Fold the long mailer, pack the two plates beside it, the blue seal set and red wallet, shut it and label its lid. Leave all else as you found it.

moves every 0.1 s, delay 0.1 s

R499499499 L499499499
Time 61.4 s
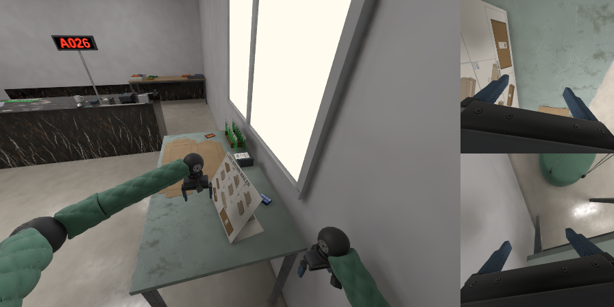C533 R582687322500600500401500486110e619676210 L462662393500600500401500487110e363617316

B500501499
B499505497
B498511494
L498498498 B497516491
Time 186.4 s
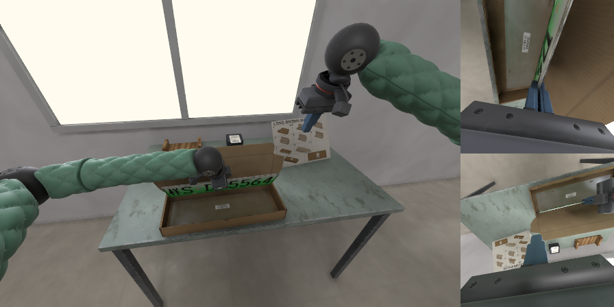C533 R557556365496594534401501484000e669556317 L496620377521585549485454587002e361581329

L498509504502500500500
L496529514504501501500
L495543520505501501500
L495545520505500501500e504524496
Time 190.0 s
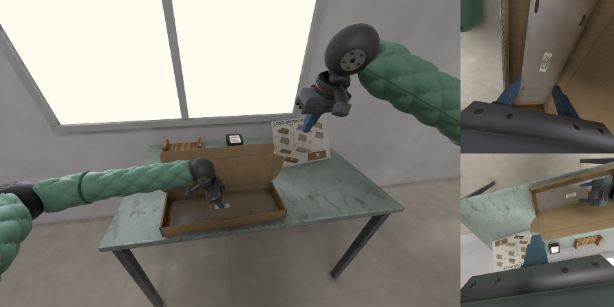C533 R557556365495594534401501484000e669556317 L491641374525593526484477596063e356590323

L486456497500500500512
L483444497
L483446496500500500505
L483446496e488472496
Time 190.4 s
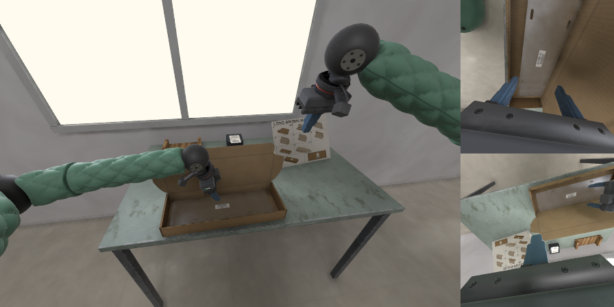C533 R557556365496594534401501484000e669556317 L486625373525593526484477596080e353583322

L484451497e490473496
L490466498e494483498
Le500495501
L499499499
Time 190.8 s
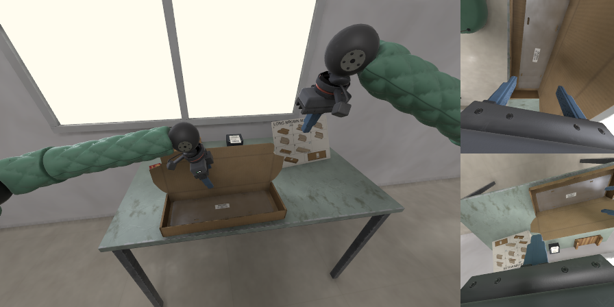C533 R557556365496594534401501484000e670556317 L481608373525593527484477596080e348572320

hold
hold
hold
R499496498 L499497498
R499491498e498495503 L499491499e502495501
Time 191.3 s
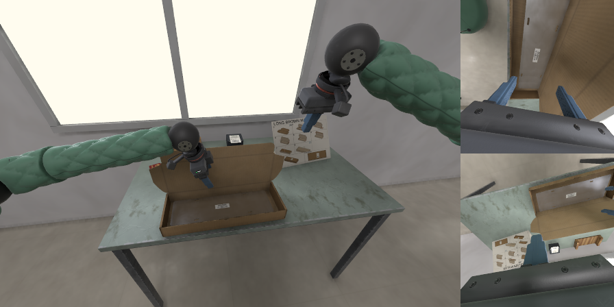C533 R557556365496594534401501484000e670556317 L481609372525593526484477596080e348571320

R499484499e498487503 L499484499e502487501
R499476498e498479502 L500476499e502479501
R499472497e498477503 L499473498e502477502
R499468498e496477505 L499468498e502476502
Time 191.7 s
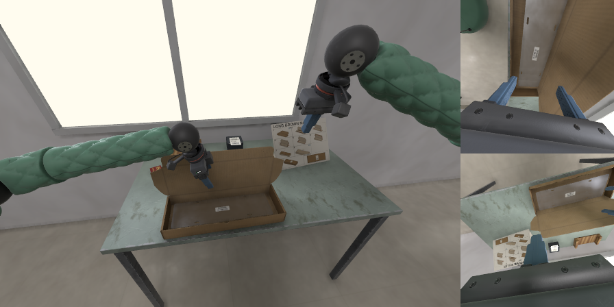C533 R558556365496594534401501484000e670557317 L481609372525593526484477596080e348572320

R498471499e496479505 L499472498e502478502
R498477499e497481504 L499477499e502481502
R499482499e498485503 L499482499e502485501
R499479499e498484503 L499479499e502483501
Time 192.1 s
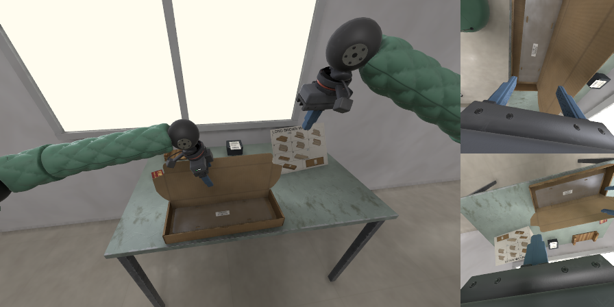C533 R557553365495594534401501484000e669555317 L481606373525593527484477596080e348570320

R499475498e498479503 L500475499e502480501
R499475497e498479502 L499476498e502479501
R499480497e499481501 L499481498e501481501
R498487498e499487501 L499487498e501488501
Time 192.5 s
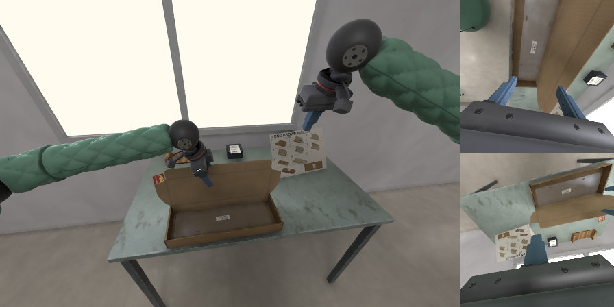C533 R558554365496594534401501484000e669556317 L481607372525593526484477596080e348571320

Le501496501
hold
L499499500
hold
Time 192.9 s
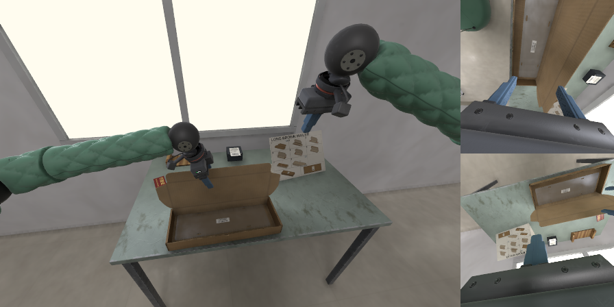C533 R557556365496594534401501484000e670556317 L481609372525593526484477596080e348571320

hold
hold
B502499497
R499498498 B504498493
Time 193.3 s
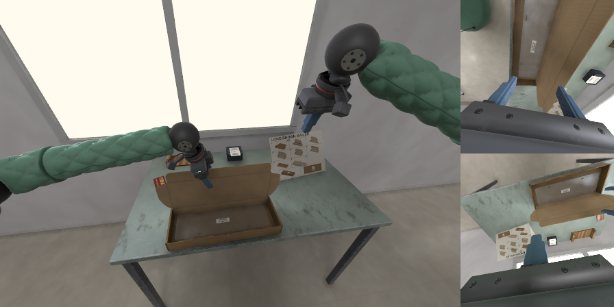C533 R557556365496594534401501484000e670556316 L481609372525593526484477596080e348571320

B507498490
B509497487
B511496483
B513495479
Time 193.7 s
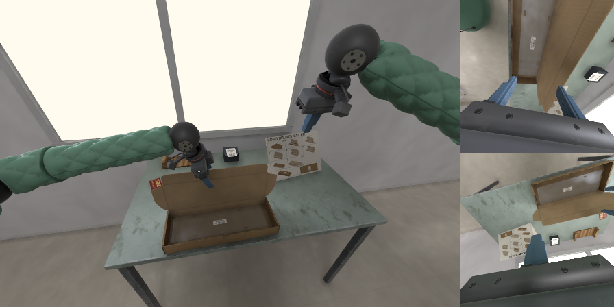C533 R558556365496594534401501484000e670556317 L482609373525593527484477596080e349571321

B516494475
B519493472
B521492469
B522491467
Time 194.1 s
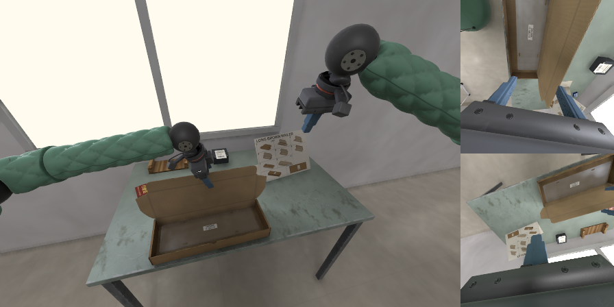C533 R558556365496594534401501484000e670556317 L482608373525593526484477596080e349571321

B524490463
B526490460
B527489457
B528488456
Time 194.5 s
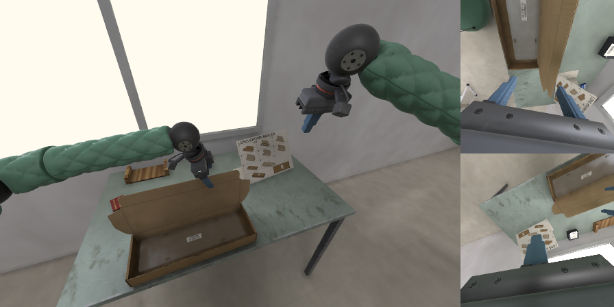C533 R558556365496594534401501484000e670556316 L482609373525593526484477596080e349571320

B530488454
B532488452
B533487449
B534486448
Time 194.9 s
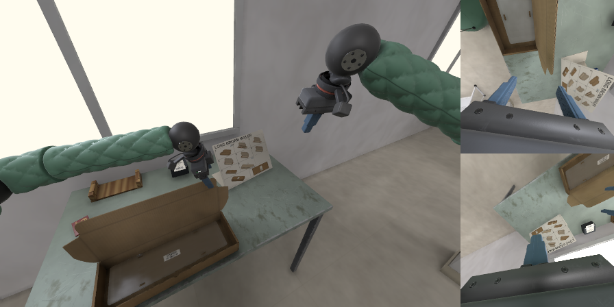C533 R558556365495594534401501484000e670556316 L481608373525593526484477596080e348571320

B535485446
B535485445
B535485445
B537485444
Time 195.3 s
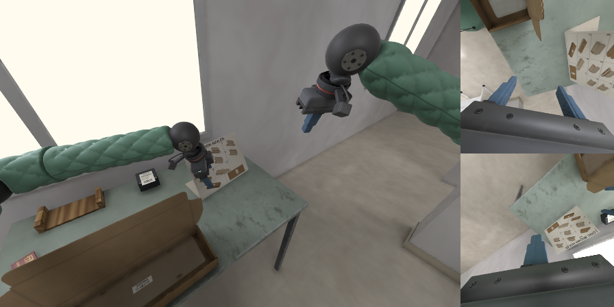C533 R558556365496594534401501484000e670556316 L482609372525593526484477596080e349571320

B537485444
B537485443
B536485444
B537485443
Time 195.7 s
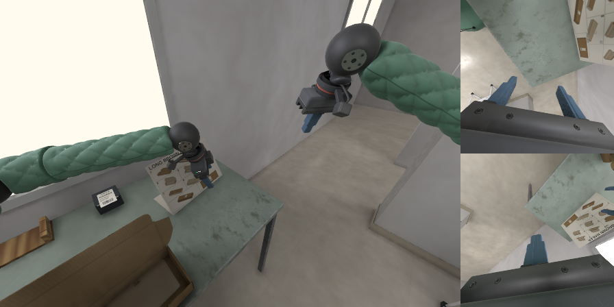C533 R558556365495594534401501484000e670556316 L481609372525593526484477596080e348571320

B537485443
B535485446
B535485446
B534486447
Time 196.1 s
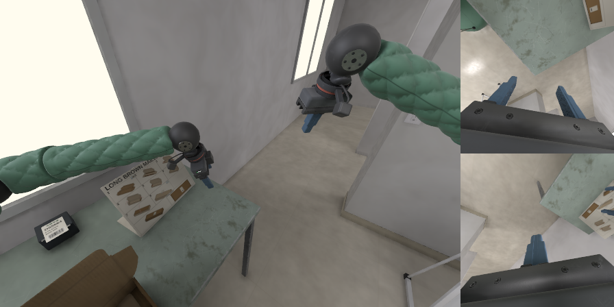C533 R558556365496594534401501484000e670556316 L482609372525593526484477596080e349571320

B533486449
B533487450
B530488453
B529488454
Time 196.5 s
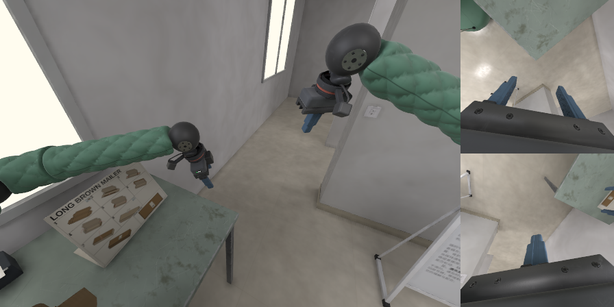C533 R557556365495594534401501484000e670556316 L481609372525593526484477596080e348571320

B527489458
B527490460
B525490462
B523491465
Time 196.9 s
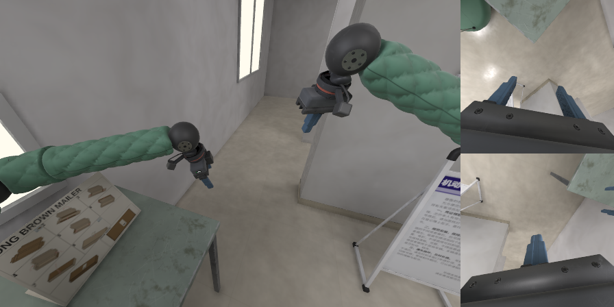C533 R557556364495594534401501484000e670556316 L481608372525593526484477596080e348571320

B520492469
B518493472
B516493475
B514495479
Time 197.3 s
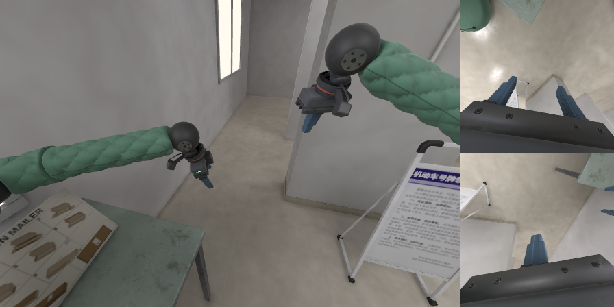C533 R557556364495594534401501484000e670556316 L481609372525593526484477596080e348571319

B512496482
B509497486
B507497489
B505498493
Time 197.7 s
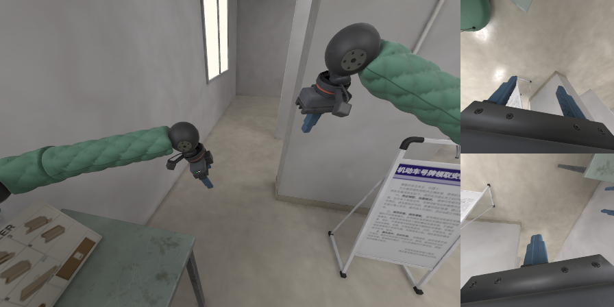C533 R557556364495594534401501484000e669556316 L481608372525593526484477596080e348571319

hold
hold
hold
L476498493499495500500
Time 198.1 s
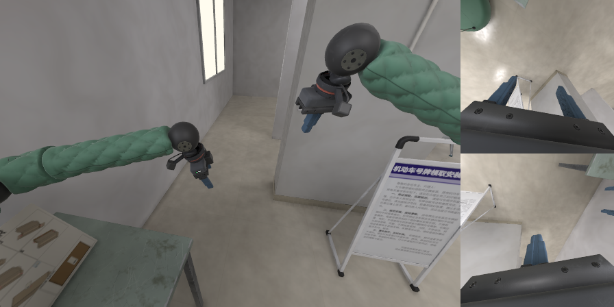C533 R557556365495594534401501484000e669556316 L481609372525593526484477596080e348571319

R499499499 L454498488498490500500
L441498485497487499500
L440498483496486499500e462498456
L441498483496486500500e465495456
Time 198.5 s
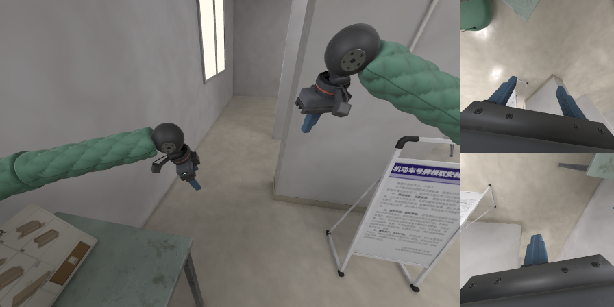C533 R557556365495594534401501484000e669556316 L466608369522594527473479594080e337571309

L444497485497487500500e469496456
L444498485497487500500e471496454
L443498485497487500500e473495452
L443497485497487500500e474495451
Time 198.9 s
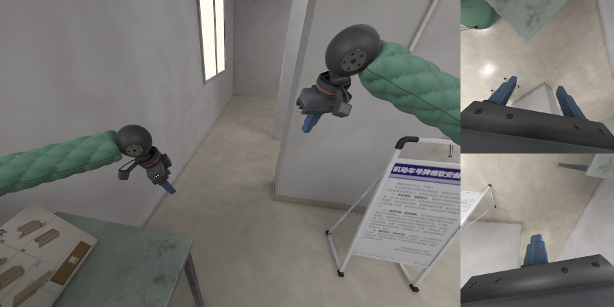C533 R558556365495594534401501484000e671556316 L443608363518595526455484588080e323568289

L442497484496487500500e477494451
L442498484496487500500e480494452
L444497485497487499500
L444498484497487500500
